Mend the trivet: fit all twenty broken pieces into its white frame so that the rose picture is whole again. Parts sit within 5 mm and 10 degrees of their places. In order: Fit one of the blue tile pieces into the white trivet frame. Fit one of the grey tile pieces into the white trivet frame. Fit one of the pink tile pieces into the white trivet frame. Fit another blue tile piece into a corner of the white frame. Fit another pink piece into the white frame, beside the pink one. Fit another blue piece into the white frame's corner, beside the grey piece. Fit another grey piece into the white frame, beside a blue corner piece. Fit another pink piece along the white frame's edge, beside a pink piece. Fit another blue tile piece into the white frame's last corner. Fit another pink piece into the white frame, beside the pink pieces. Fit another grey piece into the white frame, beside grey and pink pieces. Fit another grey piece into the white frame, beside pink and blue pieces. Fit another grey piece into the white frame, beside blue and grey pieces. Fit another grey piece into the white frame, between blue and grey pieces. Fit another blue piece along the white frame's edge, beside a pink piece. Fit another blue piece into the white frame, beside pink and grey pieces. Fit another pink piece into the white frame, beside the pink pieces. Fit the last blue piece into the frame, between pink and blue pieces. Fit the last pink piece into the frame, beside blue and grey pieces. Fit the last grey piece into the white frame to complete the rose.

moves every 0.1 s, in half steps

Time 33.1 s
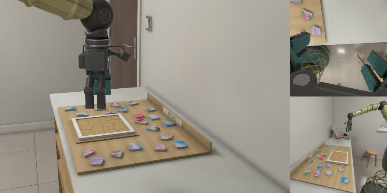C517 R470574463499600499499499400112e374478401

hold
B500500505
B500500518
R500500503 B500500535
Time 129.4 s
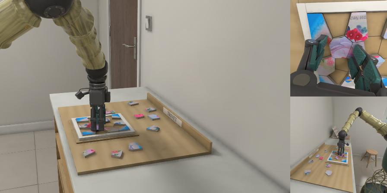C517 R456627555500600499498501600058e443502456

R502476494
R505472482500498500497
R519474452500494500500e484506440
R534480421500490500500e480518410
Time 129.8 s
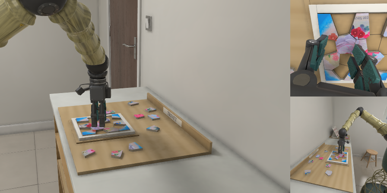C517 R458621550500600499496501600055e440501448

R545492395500488500500e474528394
R550504381500486500500e469534388
R550510376500486500500e464542387
R550514376498484499500e461544395
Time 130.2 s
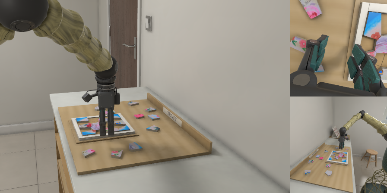C517 R469621526499600500486500599055e434509424

R548516387498486499500e464544409
R542514402497488500500e468538427
R527512434497492500500
R515508464498496499500
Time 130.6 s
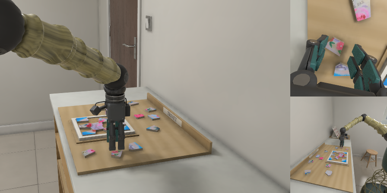C517 R477624506499600500478500597055e428517408

R506504487498498499500
hold
hold
hold
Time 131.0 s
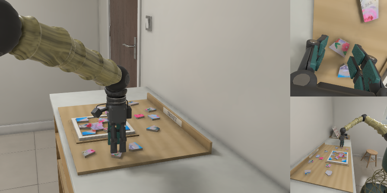C517 R478625504499600499477500597055e427518407

R499506502
R499514502
R499522502
R499526502
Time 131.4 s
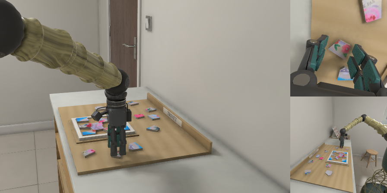C517 R478629504499600499477501597055e428518408

R499522502
R499514502
R499506502
hold
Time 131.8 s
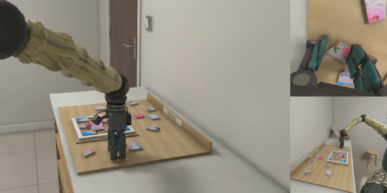C517 R478631504499600499477501597055e429519409

R500500500
R500500500500500500488
hold
hold
hold
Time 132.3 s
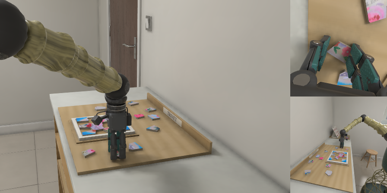C517 R478632504499600499477501597047e429519409

hold
hold
R497488500
R497476500
R496464509500506500500e492490497
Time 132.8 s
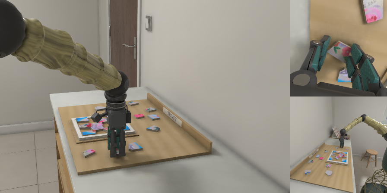C517 R478628504499600499477500597047e428518408

R491458523500516500500e495482507
R476464554500540500500e508462537
R462474586500564500500e523446572
R454490604498576499500e533442596
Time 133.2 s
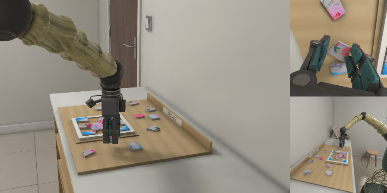C517 R472622517500600499512501599047e430511416

R451504608500582500500e533444609
R451510608502584501500e529448616
R452512610502584501500e526450623
R458510595500572500500e519460609
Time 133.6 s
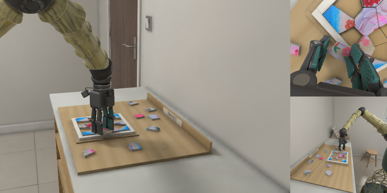C517 R461624540500600498567502574047e436499441

R472508561501546498500
R486506527503524500500
R495502507
R500500503
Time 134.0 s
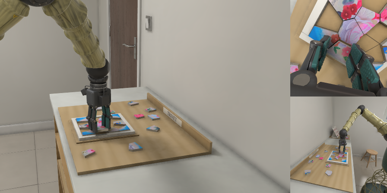C517 R459625545500600499578501562047e437495452

hold
hold
R500502500
R500506500
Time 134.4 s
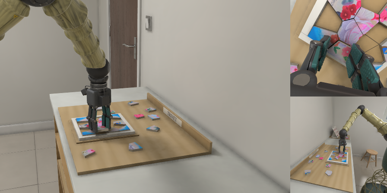C517 R459625546500600499578501563047e437495452

R500508500
R500508500
R499506502
R499504502
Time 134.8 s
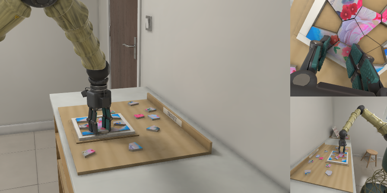C517 R459627546500600499578501563047e438496452

hold
hold
hold
R500500500500500500513
hold
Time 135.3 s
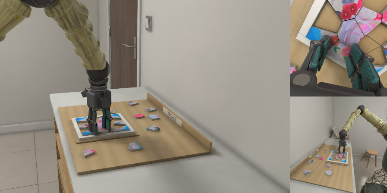C517 R459627546500600499578501563050e438496453

hold
hold
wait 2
R499492502
R500484500
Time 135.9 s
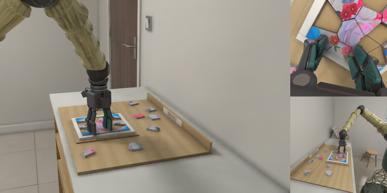C517 R459627546500600499578501563060e438496452

R506476495
R516472484500502500492
R542478464500506500500e491508457
R570486442500508500500e494522442
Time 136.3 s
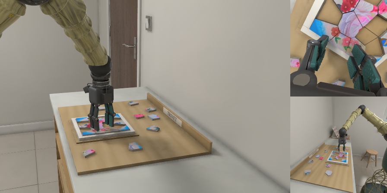C517 R463622542500600499579501561052e435495447

R595500420500512500500e497532434
R608510409500514500500e499538438
R604516412500512500500e500538448
R588516423500510500500e502532462
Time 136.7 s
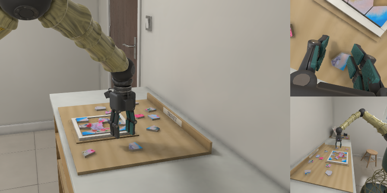C517 R485623524499600500584501554052e435503434

R560512449498508499500e503522478
R533506474
R511504491
hold
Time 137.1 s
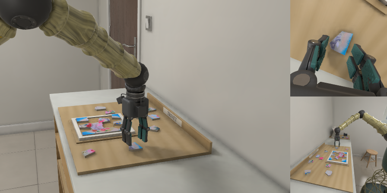C517 R494625517499600499586501551052e436507430

hold
hold
R499506502
R499514502
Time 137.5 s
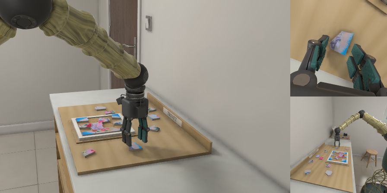C517 R494626517499600499586501551052e436507431

R500522500
R502526501
R500522503
R499514502
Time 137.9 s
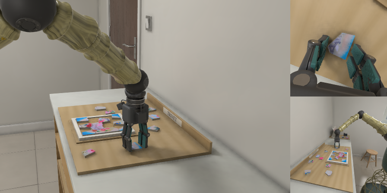C517 R494631517499600499586501551052e438508432

hold
hold
R499500502500500500488
hold
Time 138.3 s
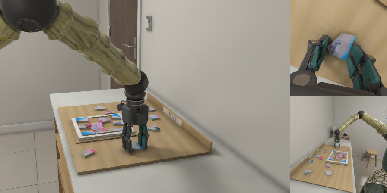C517 R494631517499600499586501551046e438509432

hold
hold
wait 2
R500488500
R499476502
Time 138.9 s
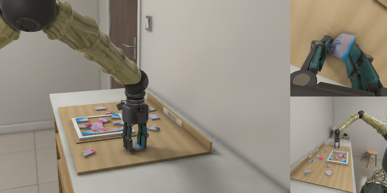C517 R494630517499600499586501551044e438508432

R496464509500496500500
R491458520500488500500e491488499
R479462551500472500500e501490516
R463472584500454500500e515490542
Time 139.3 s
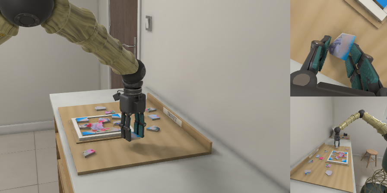C517 R490622524499600499577501563044e437506433

R451484615500438500500e526492567
R444494632500428500500e533500582
R442502638500424500500e536506591
R442506638502424501500e537512594
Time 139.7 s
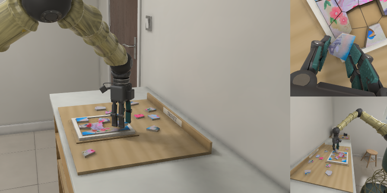C517 R478621552500600498534502594044e443505451

R442508638502424501500e534516597
R442510635502426501500e532520601
R446512626502430501500e527524597
R455512610502440501500e522524584
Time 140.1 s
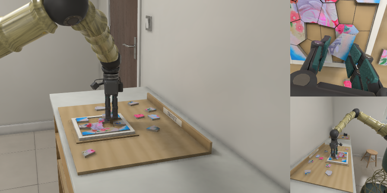C517 R466624580500600498482502598044e449508473

R470510574503460500500
R484508537503478500500
R495502514
hold
